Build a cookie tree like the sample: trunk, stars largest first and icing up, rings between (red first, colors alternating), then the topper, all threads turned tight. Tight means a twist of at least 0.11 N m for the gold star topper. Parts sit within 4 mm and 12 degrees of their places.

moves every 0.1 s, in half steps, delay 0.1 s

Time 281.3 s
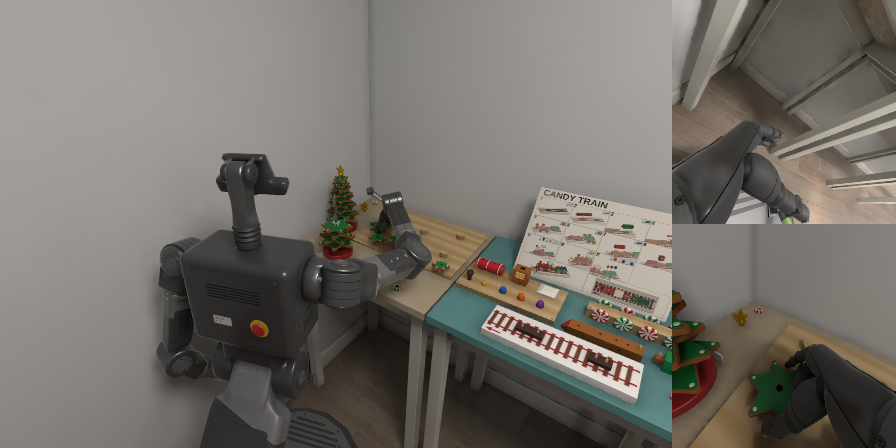C529 R539695592465591522553500585059t515496625i515597626m506543574r490540566l479539560e550663483 L456793476585522453461467414096t515512623i521394624m504394625r487393622l472396602e371716445

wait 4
Rt500505500i500496500
Rt500511500i500491500
Rt500511500i500490500
Rt500510500i500491500
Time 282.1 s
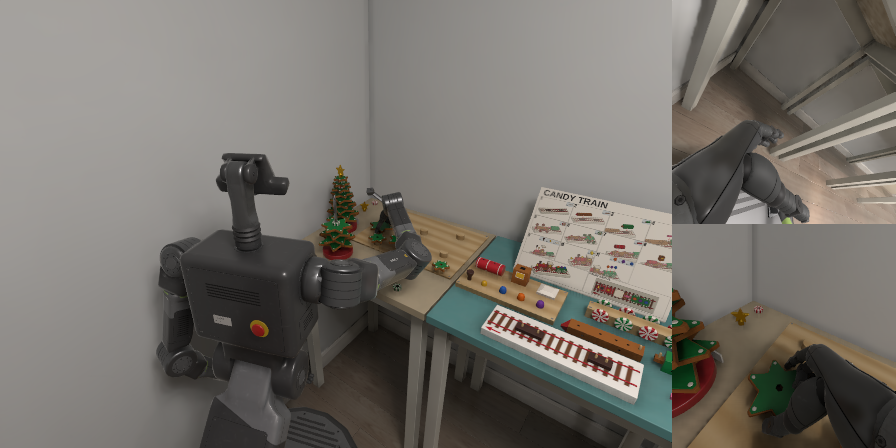C529 R539695592465591522553500585051t515502625i515592626m506543574r490540566l479539560e550663483 L456793476585522453461467414096t515512623i521394624m504394625r487393622l472396602e371716445

Rt500501500i500501500
Rt500508500i500493500m500500499r500500498l500500499
Rt500517499i501484499m500500497r500500497l500500497
Rt501521498i502479498l501500497
Rm500500497r500500497
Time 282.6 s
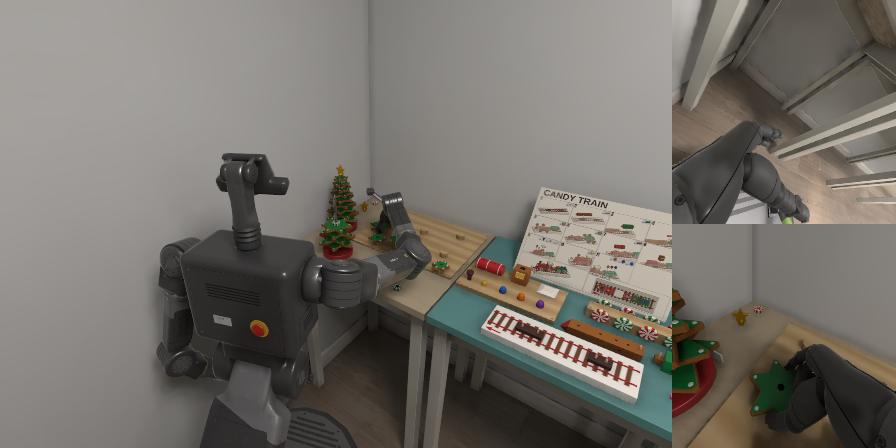C529 R539695592465591522553500585041t515509625i515586626m506543573r490540564l479539559e550663483 L456793476585522453461467414096t515512623i521394624m504394625r487393622l472396602e371716445

Rt502522497i502478497m500500497r500500497l501501497
R499490498m500500497
R497478499m500500497r500500497l500500498
R495458498500498500500m500500497r500500497l500500498
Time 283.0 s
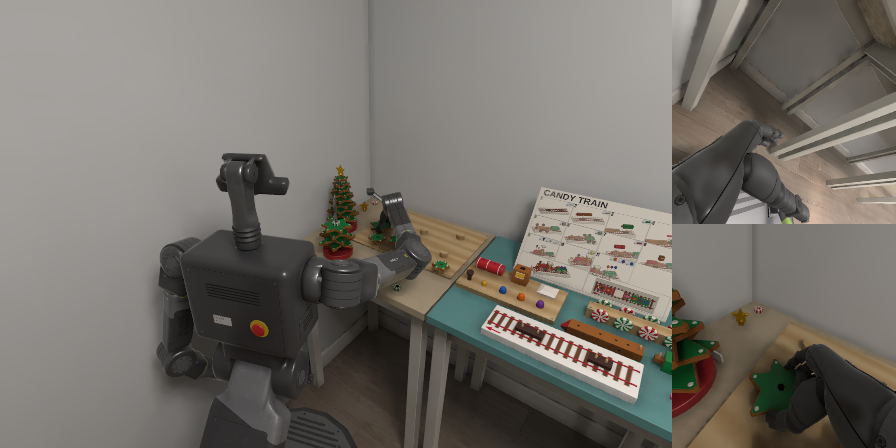C529 R539695592465591521553500585040t515510624i516585625m506543569r490540561l479540555e550663483 L456793476585522453461467414096t515512623i521394624m504394625r487393622l472396602e371716445

R491438493500494500500
R481418486500486500500m500500497r500501498l500501498
R467404479500476500500
R458398473500466500500
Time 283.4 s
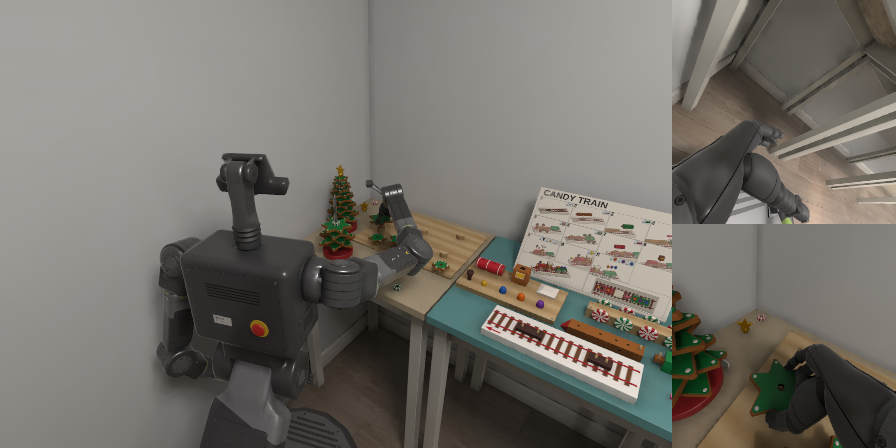C529 R536682590464591520548500588040t515510624i516585625m506543565r490540558l479540552e551657483 L456793476585522453461467414096t515512623i521394624m504394625r487393622l472396602e371716445

R452398471500462500500m500501499r499501499l500501499
R449398468500462500500e505454507
R446402465500462500500e503454507
R444404461500462500500m500501499r500501499l500501499
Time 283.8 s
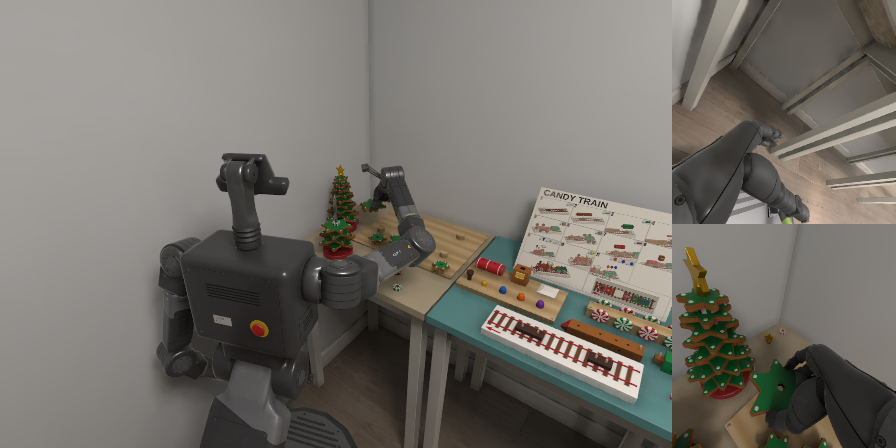C529 R528665585461591512528500596040t515510624i516585625m506544563r490541557l478541551e552651484 L456793476585522453461467414096t515512623i521394624m504394625r487393622l472396602e371716445

R443408459498464501500
R440410456500464500500
R435416452500462500500
R429428448500462500500
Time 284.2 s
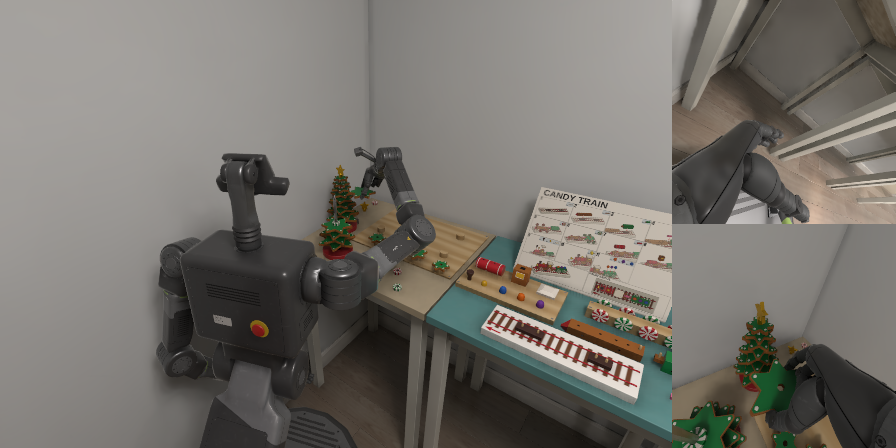C529 R517647577459591502504500600041t515510624i516585625m506545563r490542556l478542551e552643486 L456793476585522453461467414096t515512623i521394624m504394625r487393622l472396602e370716445

R423438442498462501500
R421460438498464501500
R421482438500466500500
R434506448500474500500
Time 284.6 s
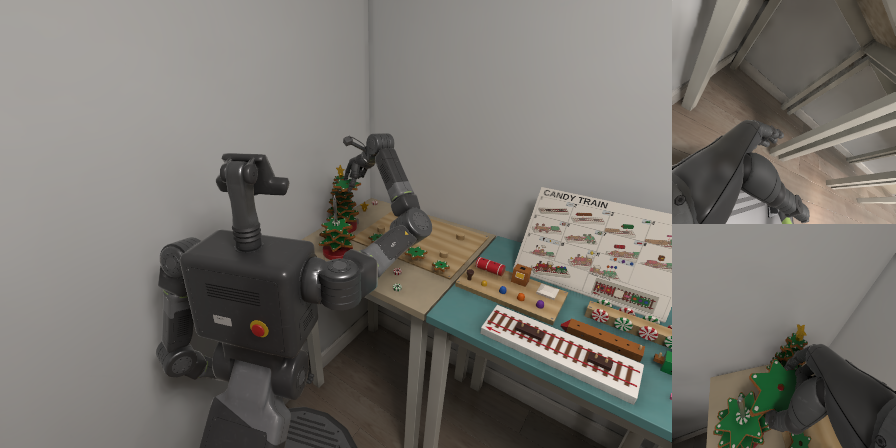C529 R503635566460591492479500598041t515510624i516585625m506545563r490542556l478542551e549639488 L456793476585522453461467414096t515512623i521394624m504394625r487393622l472396602e370716445

R457516466498484501500e503516497
R480518485498492501500
hold
Rt503522498i501479498r500501500
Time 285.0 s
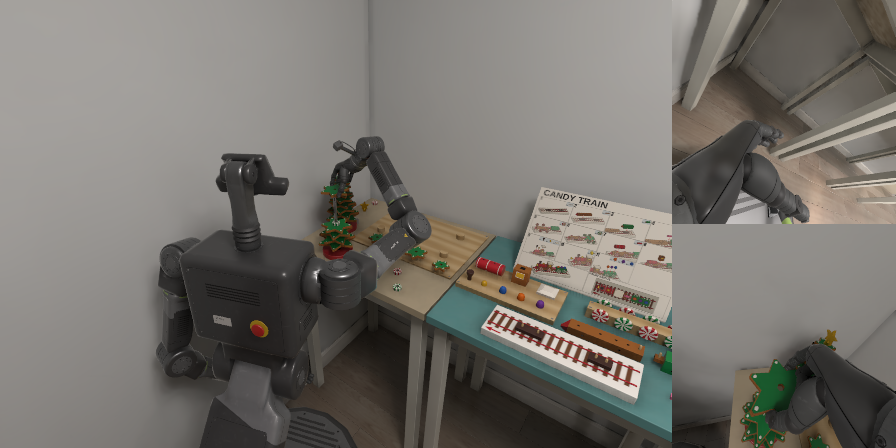C529 R493637558462591486466500594041t515510624i516585625m506545563r490542556l478542551e549642488 L456793476585522453461467414096t515512623i521394624m504394625r487393622l472396602e370716445

hold
R499498498
hold
hold
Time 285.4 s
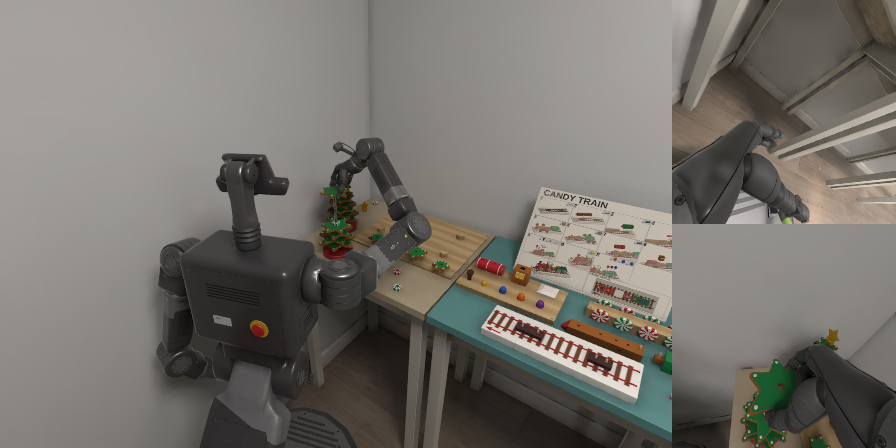C529 R493638558462591486466500594041t517510625i515585625m506545563r490543556l478542551e549642488 L456793476585522453461467414096t515512623i521394624m504394625r487393622l472396602e370716445

R497500499500498496500
R496502500502498490500
R496506500t500522497i501478498
R497512499
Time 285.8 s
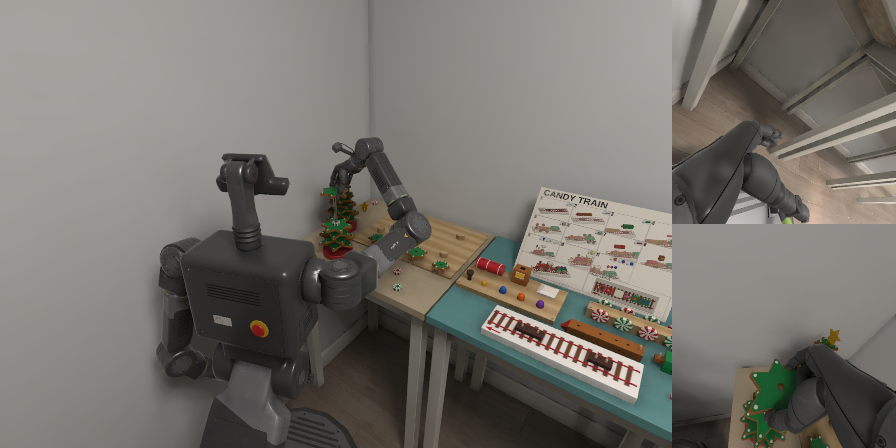C529 R493638558465592486465501594041t517510625i515585625m506545563r490543556l478542551e549641488 L456793476585522453461467414096t515512623i521394624m504394625r487393622l472396602e370716445

R500520500
R502522499
R500524500500498500500
R499526498
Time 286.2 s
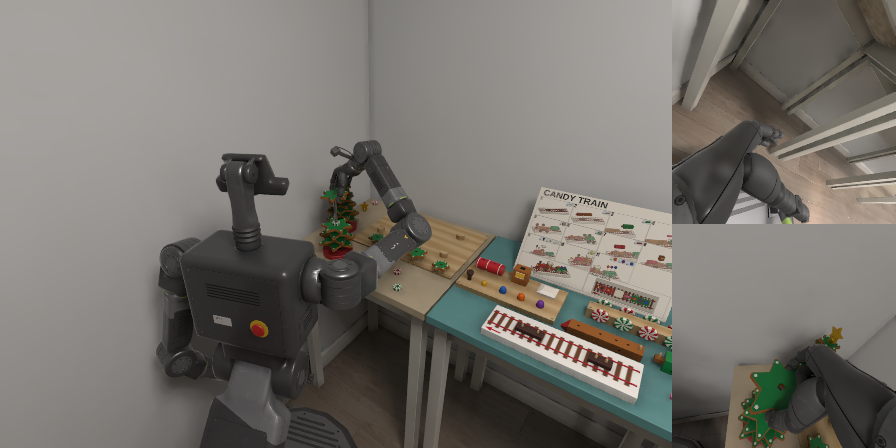C529 R493641558466593487465501594040t516510624i514586625m506545563r490543556l478542551e549643488 L456793476585522453461467414096t515512623i521394624m504394625r487393622l472396602e370716445

R499538498
R500552500
R500574500
R500584500
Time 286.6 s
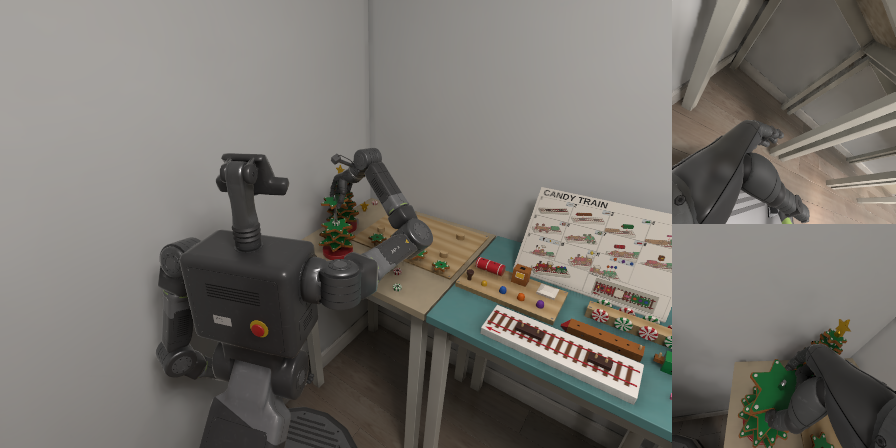C529 R493651558466593486464501593040t516510624i514586625m506545563r490543556l478542551e551651486 L456793476585522453461467414096t515512623i521394624m504394625r487393622l472396602e370716445

R500576500
R500560500t500521498i503477498
R500538500
R500524500
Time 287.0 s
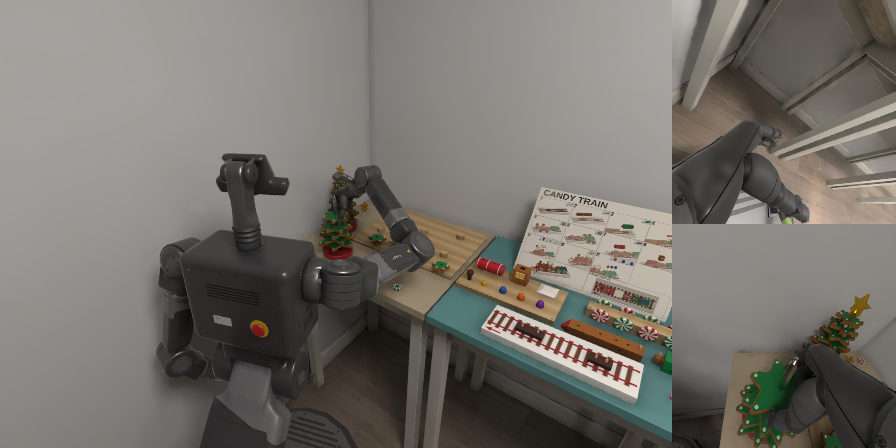C529 R493664558466593486464501593040t516510624i514586625m506545563r490543556l478542551e552657483 L456793476585522453461467414096t515512623i521394624m504394625r487393622l472396602e370716445

hold
hold
hold
R499500498t500517499i501483499
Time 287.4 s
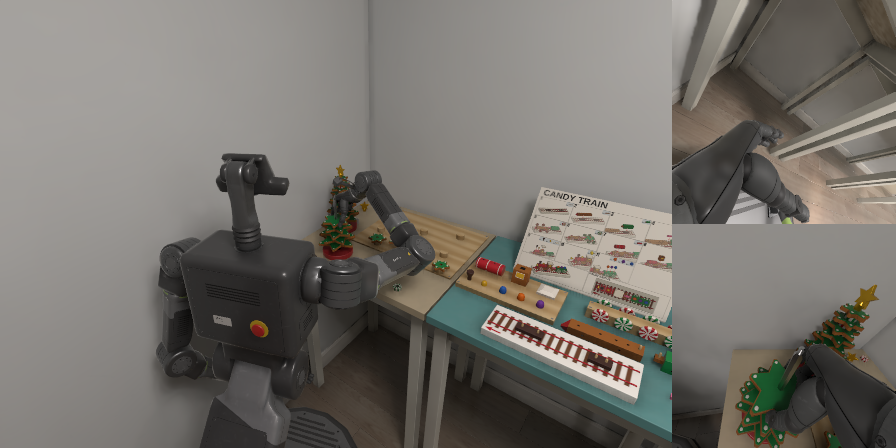C529 R493667558466593486464501593041t515510625i516585626m506545563r490543556l478542551e552659482 L456793476585522453461467414096t515512623i521394624m504394625r487393622l472396602e370716445

Rt500506500i500494500
Rt500499500i500501500
R500494500t500499500i500501500
R500482500t500498500i500501500
R502466499t500498500i500502500
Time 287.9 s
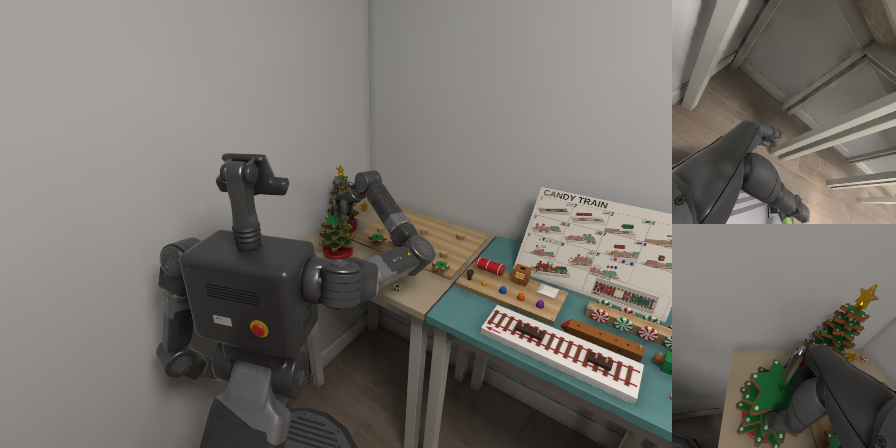C529 R493667558466593486464501593044t515508625i515588626m506545563r490543556l478542551e552659482 L456793476585522453461467414096t515512623i521394624m504394625r487393622l472396602e370716445

R509454496500502500500t500496500i500503500
R523452488500506500500i500503500
R553462472500512500500t500497500i500501500m500499504r500498502l500499501e537480469
R580480459500516500500m500499506r500497504l501498505
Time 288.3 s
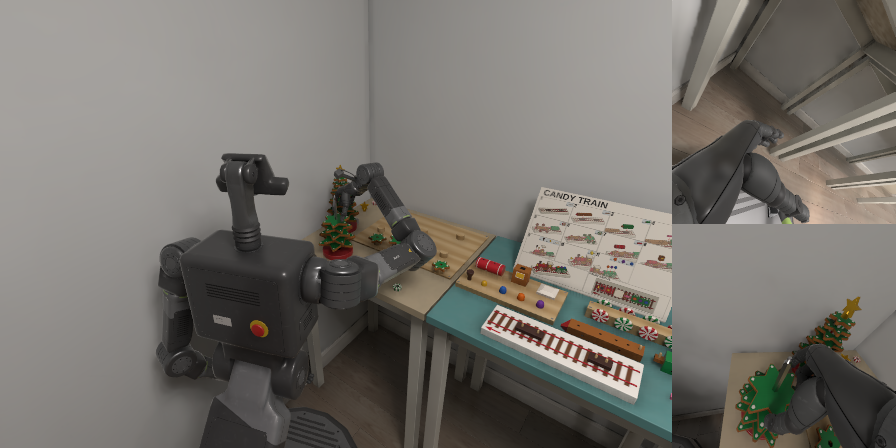C529 R496659556466593487467501594049t515504625i515591626m506545563r490543556l478542551e553655483 L456793476586522453461467414096t515512623i521394624m504394625r487393622l472396602e370716445

R598506444501518502500m500500506r500498506l500498504
R599532437499516503500m500500506l501498504
R594550435499516503500m500500505r500500503l500499504
R588558436499516503500m500499504r500500502l501499504
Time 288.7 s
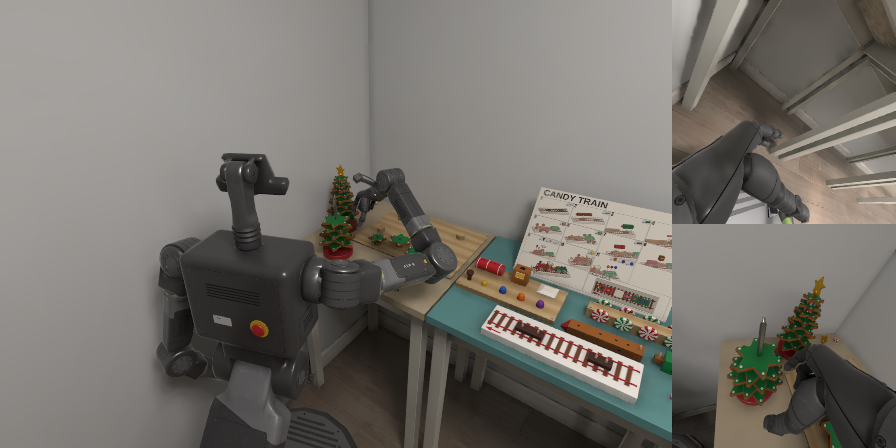C529 R514661546463593492478500598049t515503625i515591626m506544571r490540562l478539556e564657469 L456793476585522453461467414096t515512623i521394624m504394625r487393622l472396602e371716445

R584564437499518503500r500500502l500500503
R583566436499518503500m500500501r500500502
R581570436499520503500m500500501r500500502
R578572438499522503500e528488374
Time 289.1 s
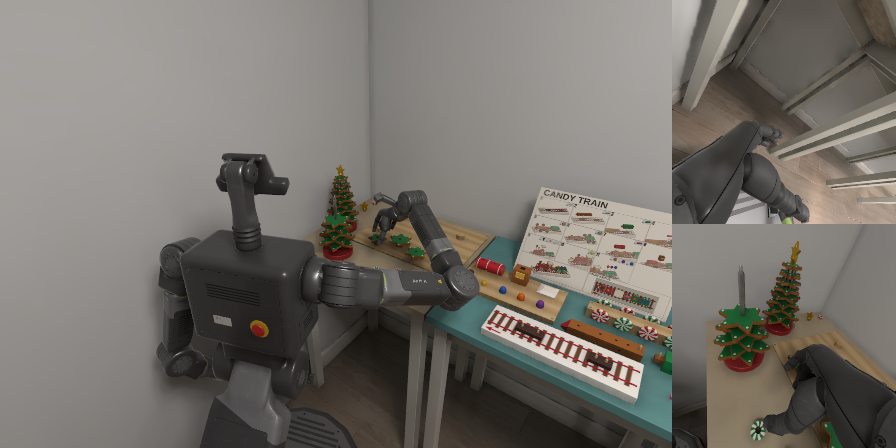C529 R531674533461592496490500599049t515503625i515591626m506544574r490540565l478539559e573662446 L456793476585522453461467414096t515512623i521394624m504394625r487393622l472396602e371716445

R572574440499524503500
R562572447498522501500
R542558462500516500500
R524544479500508500500
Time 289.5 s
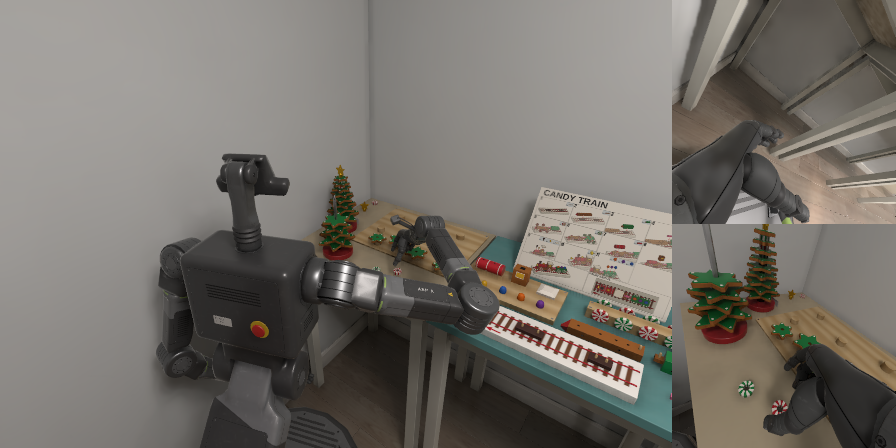C529 R544688522460591502505500600049t515503625i515591626m506543574r490540566l478539559e577659423 L456793476585522453461467414096t515512623i521394624m504394625r487393622l472396602e370716445

R508522494500504500500
hold
R501500502
hold
hold
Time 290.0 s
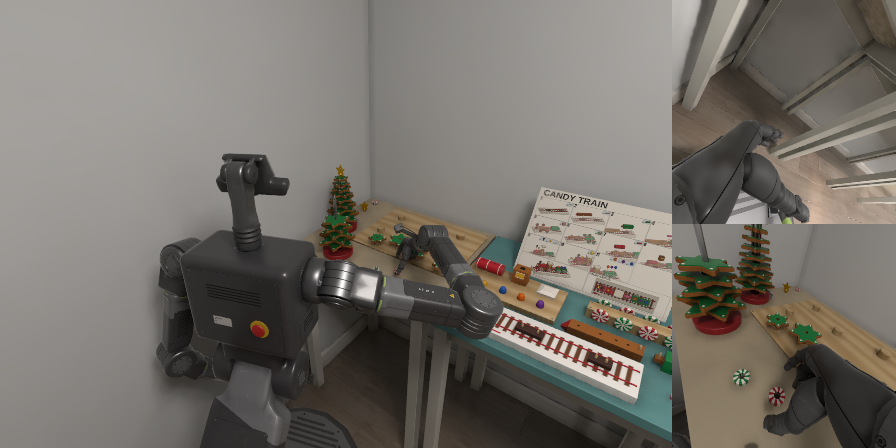C529 R546692520460591503508500600049t515503625i515591626m506543574r490540566l478539559e577657418 L456793476585522453461467414096t515512623i521394624m504394625r487393622l472396602e370716445

hold
hold
R496500506
hold
hold
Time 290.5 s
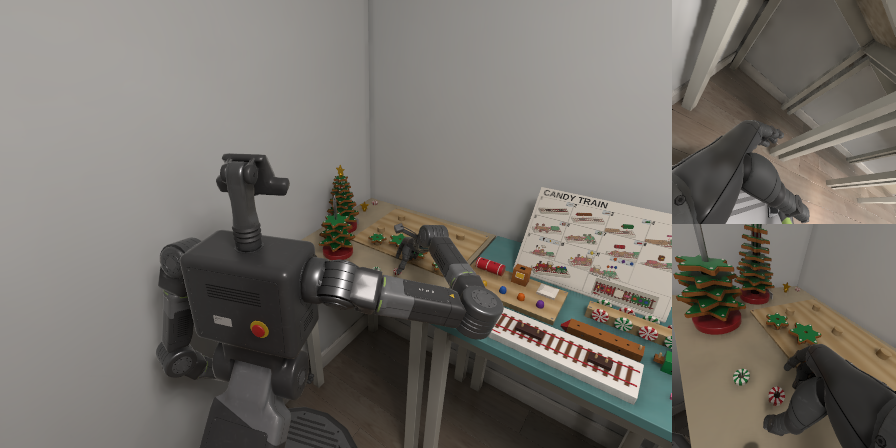C529 R546692520460591503508500600049t515503625i515591626m506543574r490540566l478539559e577657418 L456793476585522453461467414096t515512623i521394624m504394625r487393622l472396602e370716445

hold
R501510502t500501500i500498500
R502522504t500507500i500492500
R502534504t500510500i500489500
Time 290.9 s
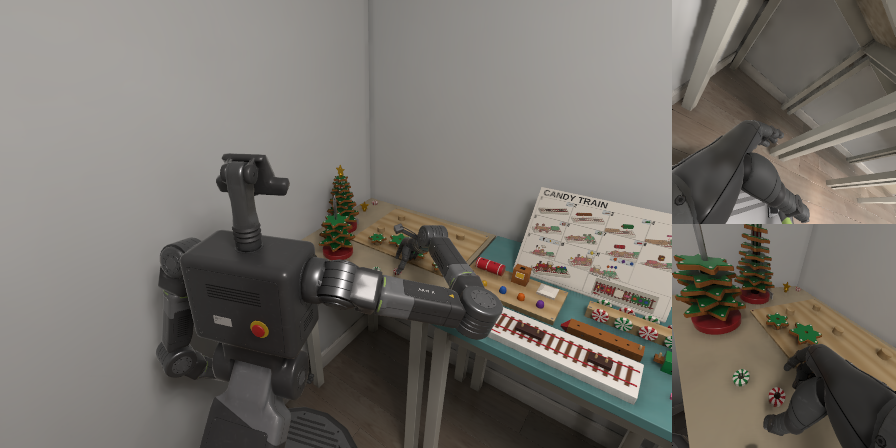C529 R546693521460591503508500600048t515504625i515589626m506543574r490540566l478539559e577657418 L456793476585522453461467414096t515512623i521394624m504394625r487393622l472396602e370716445

R499536503t500510500i500489500
R499530503t500509500i500489500
R499518503t500509500i500488500
Rt500509500i500487500
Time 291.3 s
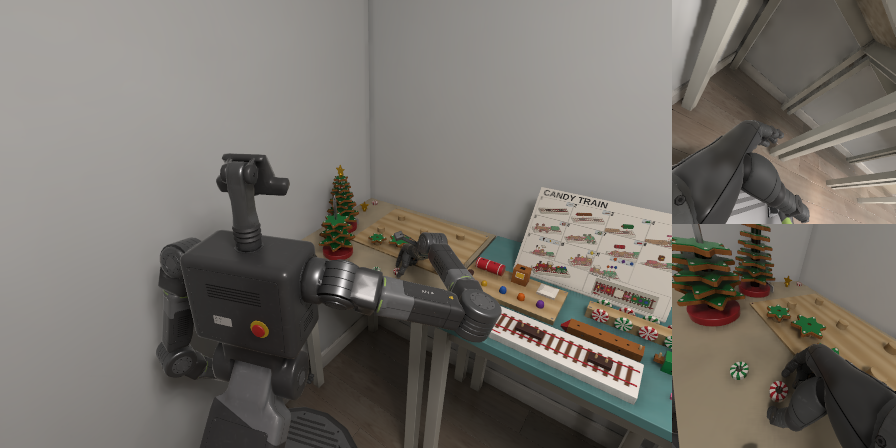C529 R547700521459591503508500600028t515516625i515575626m506543574r490540566l478539559e577659418 L456793476585522453461467414096t515512623i521394624m504394625r487393622l472396602e370716445

R498498501t500509500i500494500
R498486501t500511500i500494500
R497468503t500502499i500495499
R489444509t500505498i501488497m500500498r500501499l501500499
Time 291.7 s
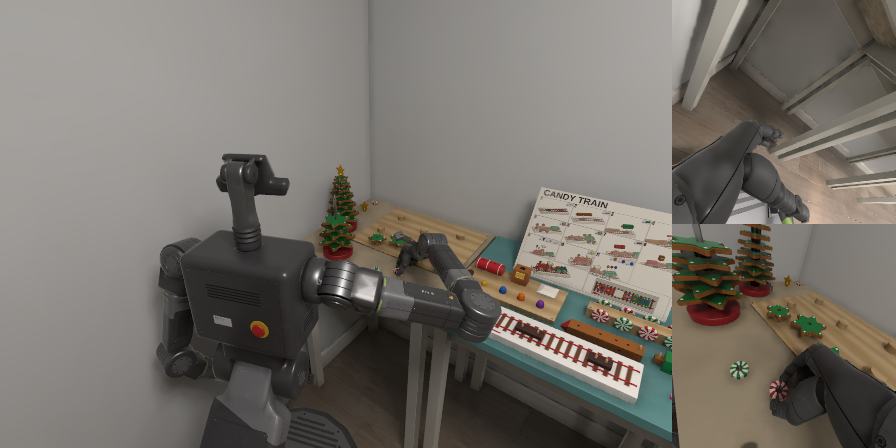C529 R547699521459591503508500600015t515525625i515567626m506543574r490540566l478539559e577659418 L456793476585522453461467414096t515512623i521394624m504394625r487393622l472396602e370716445

R479426516t501511497i502483495m500500497r500500497l501500497
R460412528t501514496m500500497
R445406539t501516496m500500497r500500497l501500497
R433404546m500500497r500500497l501501498
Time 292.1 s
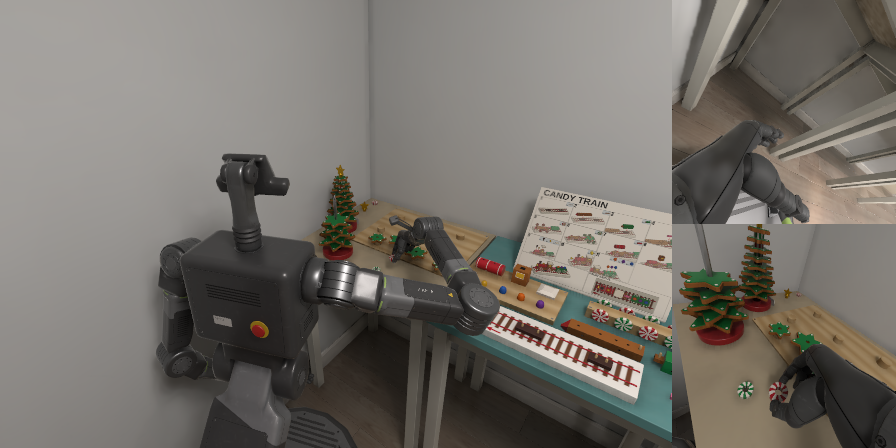C529 R542684524459591503508500600014t515524624i515562625m506544571r490540563l479539557e577659423 L456793476585522453461467414096t515512623i521394624m504394625r487393622l472396602e370716445

R430406550499500503500m500500497l501501498
R429408548i502486496m500500497r500500497l500500498
R431408547
R431408547t502515497m500500497r500501497l500500498
